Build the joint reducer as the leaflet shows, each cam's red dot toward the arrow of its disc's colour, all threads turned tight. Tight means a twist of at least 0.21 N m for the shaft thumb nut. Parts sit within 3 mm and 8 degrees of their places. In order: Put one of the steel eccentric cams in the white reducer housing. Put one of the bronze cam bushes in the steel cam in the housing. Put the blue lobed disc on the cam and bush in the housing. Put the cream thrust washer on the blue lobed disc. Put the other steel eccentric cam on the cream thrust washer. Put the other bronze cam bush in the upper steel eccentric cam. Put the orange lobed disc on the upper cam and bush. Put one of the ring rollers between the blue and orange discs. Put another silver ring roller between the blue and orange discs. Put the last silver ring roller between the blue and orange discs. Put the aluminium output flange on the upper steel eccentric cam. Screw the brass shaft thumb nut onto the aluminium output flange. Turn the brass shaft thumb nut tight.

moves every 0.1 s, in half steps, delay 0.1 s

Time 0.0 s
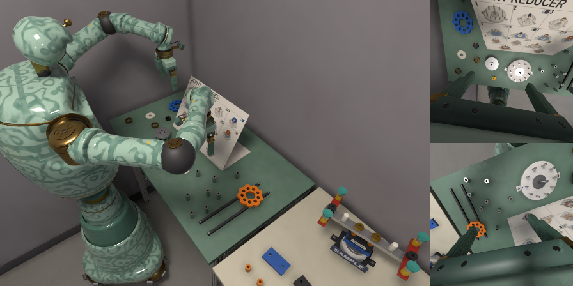C545 R487689437500600500447500585110e475627365 L448666509500600500552500415110e385613545

hold
R500504500 L500504500
R500518500e503516501 L500518500e500504500
R500534500e504530500 L500534500e500512500
R500546500e507542500 L500546500e501526502
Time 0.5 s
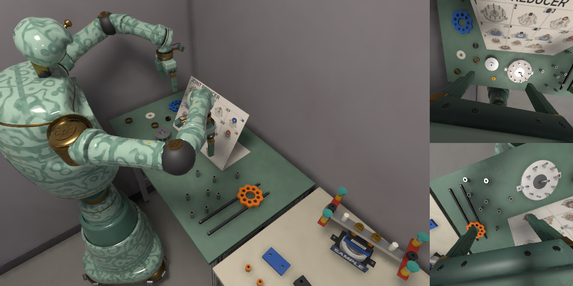C545 R487692437500600500447500585110e475629365 L448669509500600500553500415110e385614545

R500552500e507548500 L500552500e503534505
R500544500e507544500 L500542500e503530505
R497532499e504536500 L498532501e502526503
R497534499e507536500 L497534499e502528503
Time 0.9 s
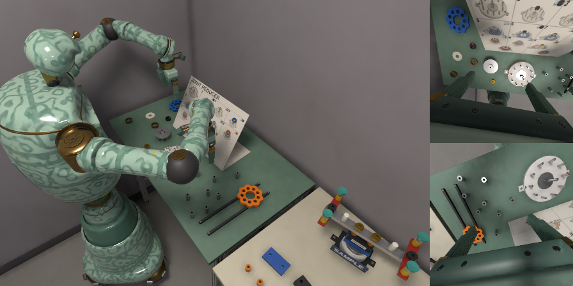C545 R487702437500600500447500585110e476638365 L448679509500600500553500415110e385620546

R500538500e507542500 L499540498e505532504
R500540500e507544500 L500540500e505532504
R499536498e506542499 L500534500e500526504
R497524499e506536499 L497524499e502522503
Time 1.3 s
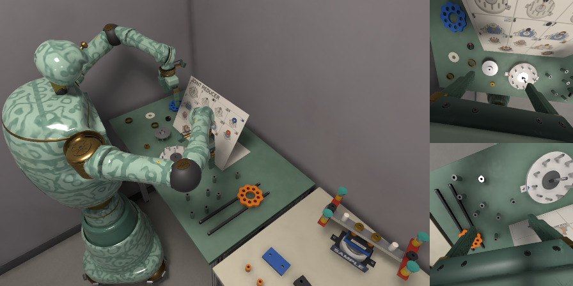C545 R487711437500600500447500585110e478647365 L448688509500600500553500415110e386627547

R497508499e503520498 L496510498e498510501
hold
L497498499
hold
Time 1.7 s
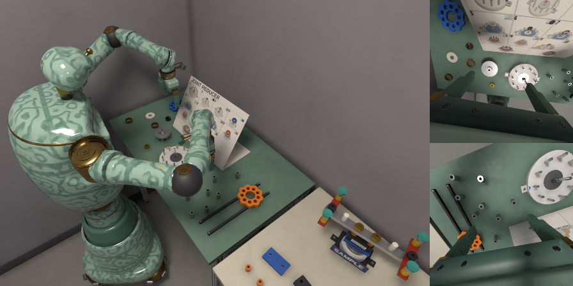C545 R487712437500600500447500585110e479652365 L448690509500600500553500415110e386629547

hold
hold
B501500494
B502500482
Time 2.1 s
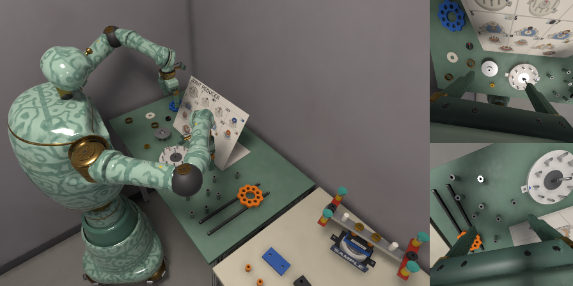C545 R487713437500600500448500585110e479652365 L448690509500600500552500415110e386629547

B504500468
B506500456
B507500445
B508501436
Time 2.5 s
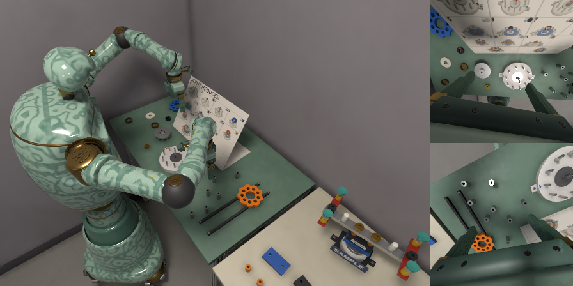C545 R489713424500600500457500590110e474652355 L458690500500600500543500410110e397629545

B509501430
B509500426
B509500425
B509500427
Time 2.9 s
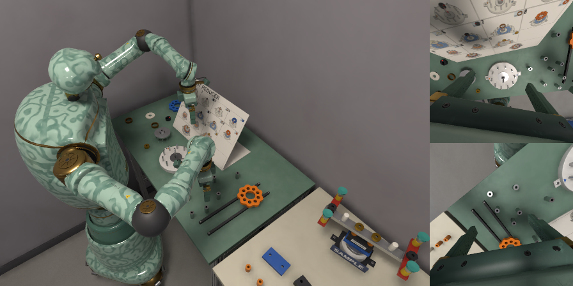C545 R487713399500600500477500597110e459652335 L473690480500600500523500403110e423629537

B508500432
B507500441
B506500450
B505500462
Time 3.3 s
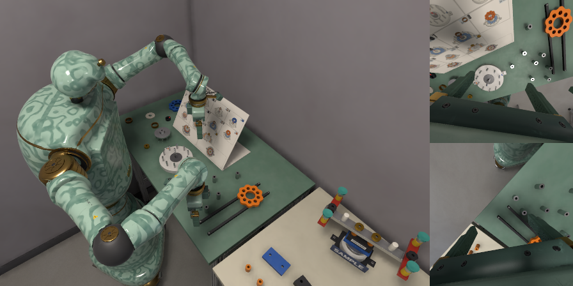C545 R482713376500600500496500600110e440652319 L483690458500600500504500400110e446629523

B504500475
B502500489
hold
hold
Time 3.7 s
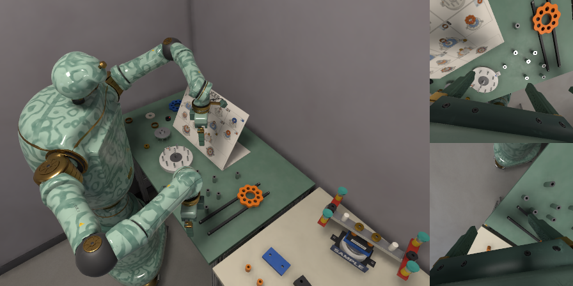C545 R479713369500600500502500600110e433652313 L486690451500600500497500400110e455629517

hold
hold
L507496526500500500460
L516492556500500500460
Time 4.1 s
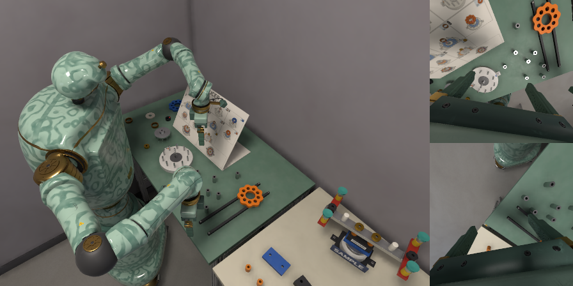C545 R479713369500600500502500600110e433652313 L486690452500600500497500400110e455629517

L525488586500500500460
L535484608500498500482
L538480618
L540476617
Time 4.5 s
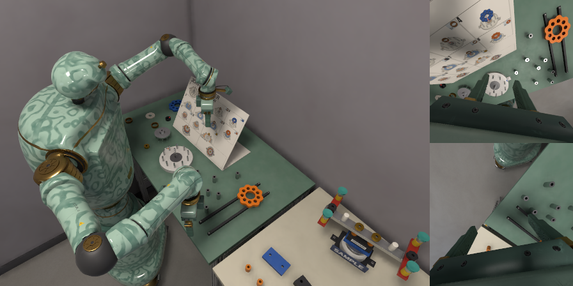C545 R479713369500600500502500600110e433652314 L493687472500600499498499400052e450631529

L539472615
L539468615
L540466617
L537468616
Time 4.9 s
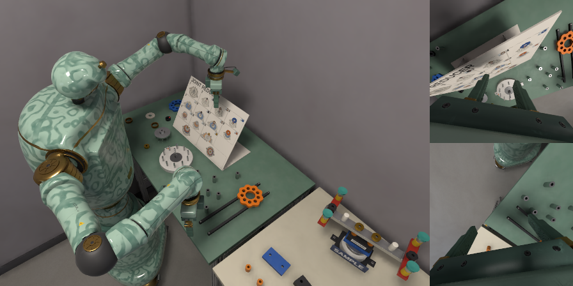C545 R479713369500600500502500600110e433652313 L501681496500600499498499400052e444633540

L529480618503498501500
L520494622
L508514622502498499500
L497532623
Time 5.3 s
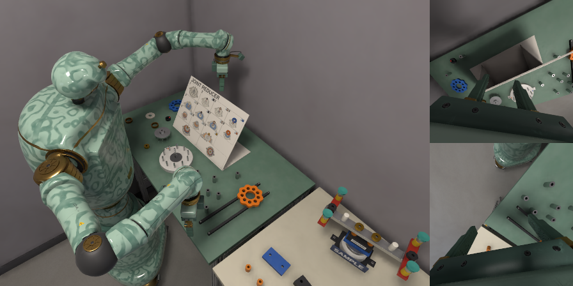C545 R479713369500600500502500600110e433652313 L507678522499600499499499400052e440635545

L485550616502498499500
L478558608
L471566601
L466572597500498500500
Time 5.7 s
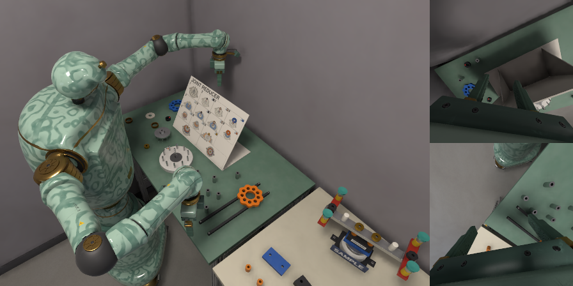C545 R479713369500600500502500600110e433652313 L504689547500600499500499400052e434643554

L461578593
L461580588502498499500
L462580586502498499500
L460580587
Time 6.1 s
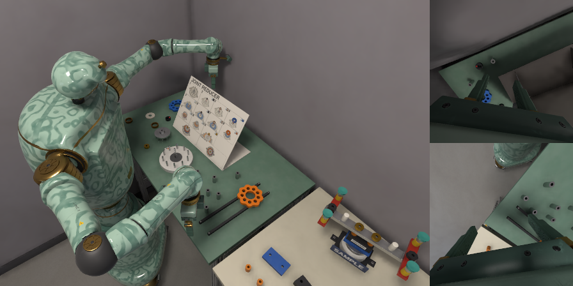C545 R479713369500600500502500600110e433652313 L496706566500600499501499400052e425652562

L460580587500498500500
L461582584
L467586568502498499500
L475588551
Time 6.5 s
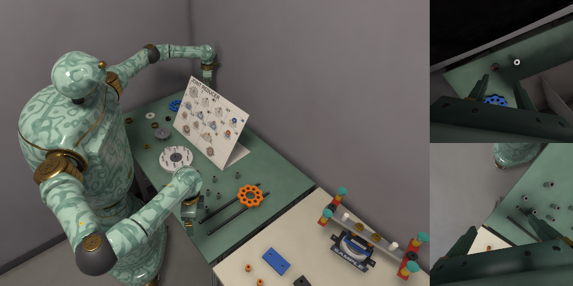C545 R479713369500600500502500600110e433652313 L488725585500600499503499400052e419659566

L486572527
L497548507e511510495
L502526499
L502512499
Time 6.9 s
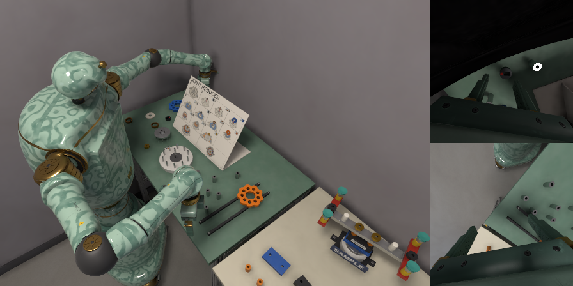C545 R479713369500600500502500600110e433652314 L485739590500600500503500400052e420664565

L499506498
hold
hold
L500498500
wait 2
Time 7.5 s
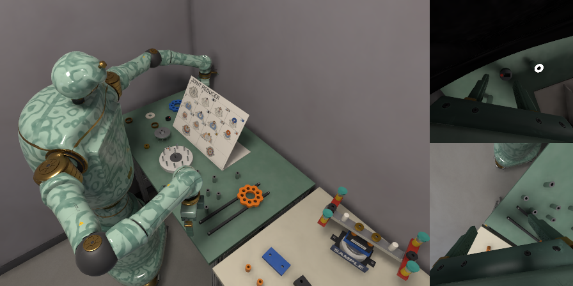C545 R479713369500600500502500600110e433652314 L485740590500600500503500400052e420664565

hold
hold
hold
L501498497
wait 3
L500512493
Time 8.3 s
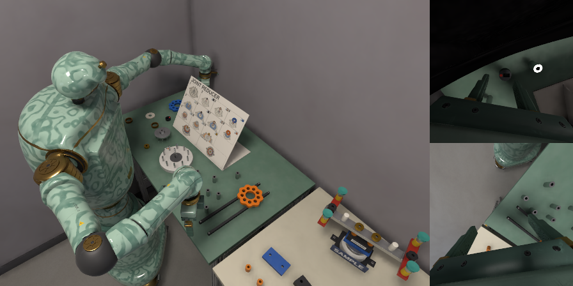C545 R479713369500600500502500600110e433652314 L486740590500600500503500400052e420664565

L500526486
L500538486
L501542490
L500536496
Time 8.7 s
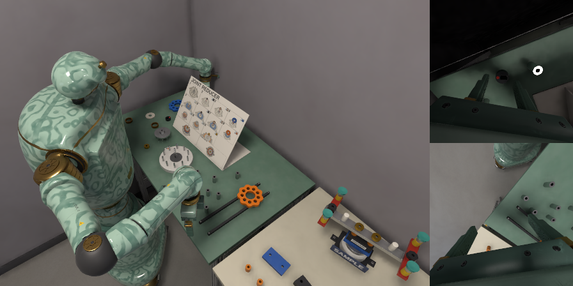C545 R479713369500600500502500600110e433652314 L486745587500600500503500400052e421666564

L499524498
L500512500
hold
hold
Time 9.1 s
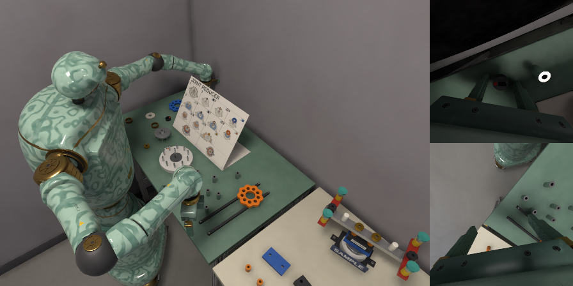C545 R479713369500600500502500600110e433652314 L486751587500600500503500400052e423669563

hold
L498498501501500502460
L498498501501500502460
L500498500500500500465
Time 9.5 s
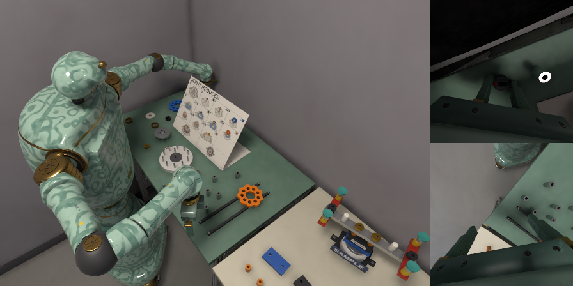C545 R479713369500600500502500600110e433652314 L486751587499600500503500400031e423669563

hold
L499484498
L499460498
L499428498
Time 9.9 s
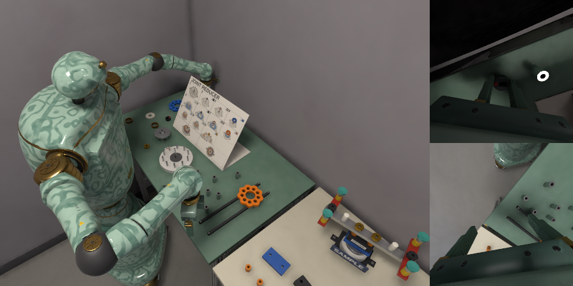C545 R479713369500600500502500600110e433652314 L486748587499600500503500400031e423668563

L500396493
L501382478
L503380463
L505388447
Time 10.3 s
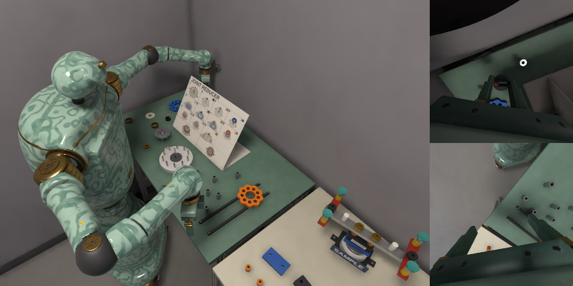C545 R479713369500600500502500600110e433652314 L486726583500600500503500400031e417661566

L507392436e498464501
L507394432e505462497
L508392429
L506396427
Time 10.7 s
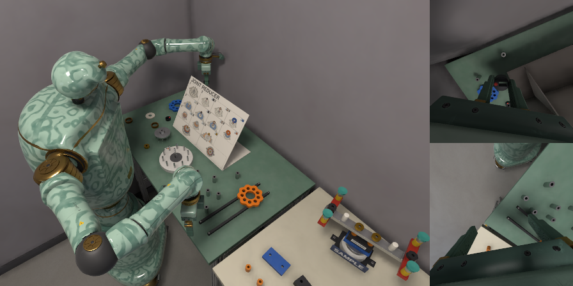C545 R479713369500600500502500600110e433652314 L488703570500600501503500400031e415654567

L506400423
L506406416
L505412407
L502430397
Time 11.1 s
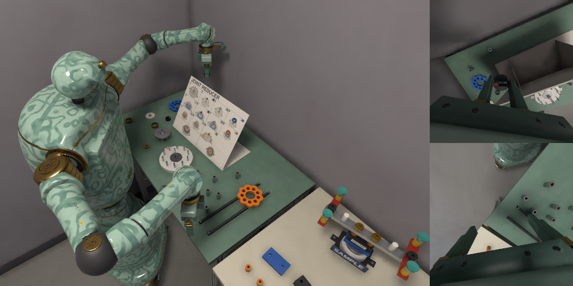C545 R479713369500600500502500600110e433652314 L489682553500600500503500400031e419646564

L497456386
L494490381
L490528383
L486554388
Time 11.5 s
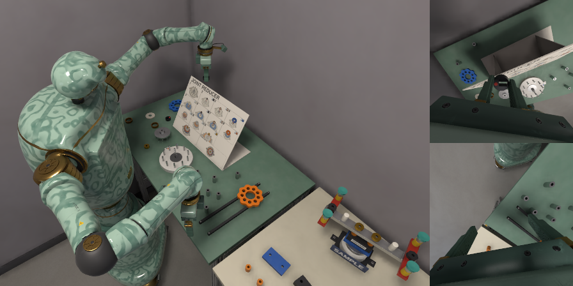C545 R479713369500600500502500600110e433652314 L489676529500600501503501400031e424639560

L485568394497500499500
L481576398
L478582405e534514479
L478588412
